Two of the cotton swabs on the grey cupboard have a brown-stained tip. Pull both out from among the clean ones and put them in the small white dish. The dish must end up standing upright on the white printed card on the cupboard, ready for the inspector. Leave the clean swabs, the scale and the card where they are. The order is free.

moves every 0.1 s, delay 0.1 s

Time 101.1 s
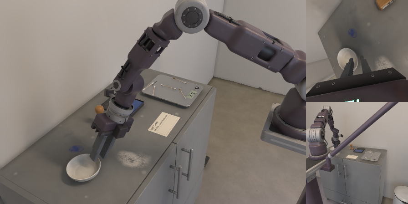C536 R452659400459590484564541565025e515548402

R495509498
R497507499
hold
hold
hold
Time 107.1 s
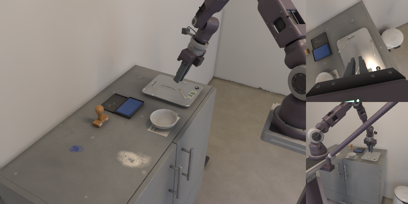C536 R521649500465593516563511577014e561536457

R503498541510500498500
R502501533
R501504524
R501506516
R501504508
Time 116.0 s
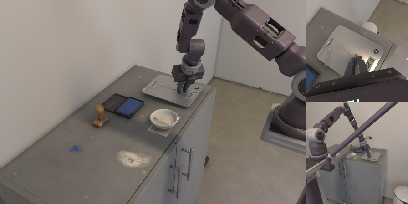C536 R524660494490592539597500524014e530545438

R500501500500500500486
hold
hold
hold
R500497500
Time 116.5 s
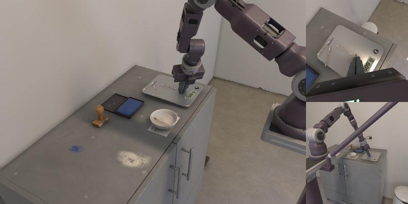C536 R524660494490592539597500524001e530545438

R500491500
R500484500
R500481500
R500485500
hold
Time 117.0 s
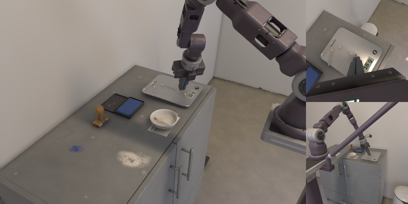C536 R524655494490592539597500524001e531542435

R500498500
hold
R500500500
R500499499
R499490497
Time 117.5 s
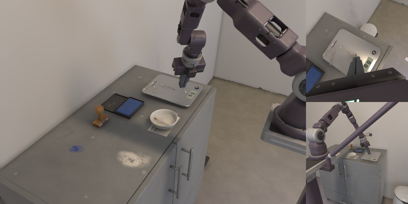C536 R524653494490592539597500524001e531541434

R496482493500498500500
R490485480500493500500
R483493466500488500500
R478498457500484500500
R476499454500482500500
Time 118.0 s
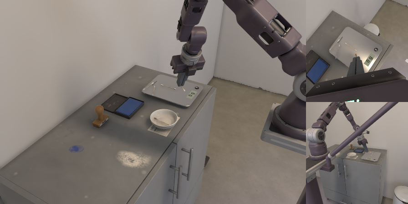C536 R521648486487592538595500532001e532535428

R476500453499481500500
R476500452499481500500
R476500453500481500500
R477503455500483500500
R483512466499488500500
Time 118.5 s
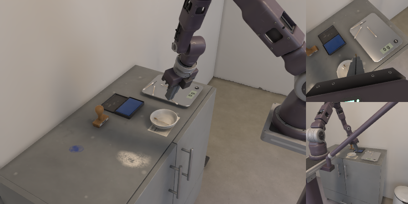C536 R508647462476592532579500561001e533529419

R490522479499493500500
R495526491e491518519
R498524497
R500518500
R500513500500500500513
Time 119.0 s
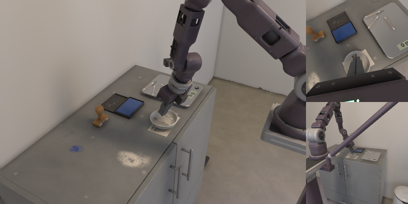C536 R503657452472592529572500570001e528535422

R500507500
R500503500
hold
hold
hold
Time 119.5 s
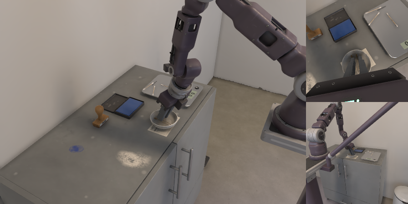C536 R503661452472592529572500570014e527539424

R500491500
R500481500
R500470500
R500462500500500500540
R500457500500500500540
R500456500500500500540
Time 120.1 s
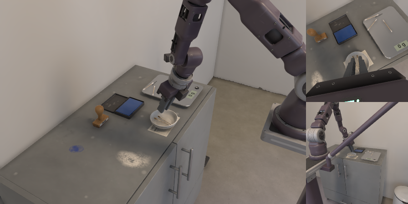C536 R503649452472592529571500570014e531530416

R500461500500500500540
R500467500500500500540
R500474500500500500540
R500481500500500500538
R499490500
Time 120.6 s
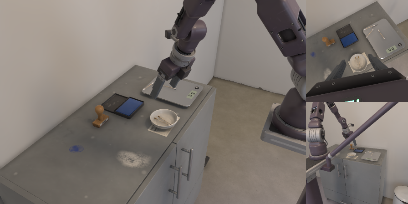C536 R503631452472592528571500570093e539519401

hold
R500500501
hold
hold
hold
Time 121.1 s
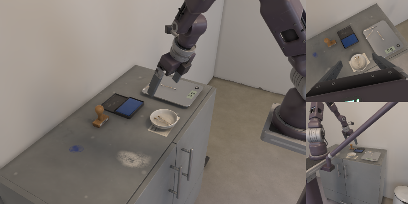C536 R503628452472592528571500570110e540518400

hold
hold
hold
hold
hold
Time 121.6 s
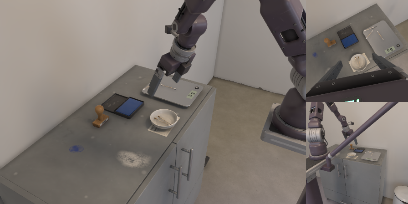C536 R503628452472592528571500570110e540518400

hold
hold
hold
hold
hold
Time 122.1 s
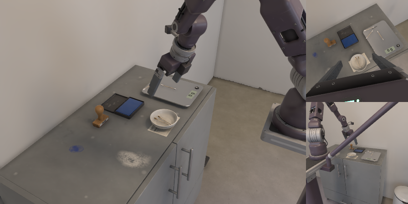C536 R503628452472592528571500570110e540518400

done
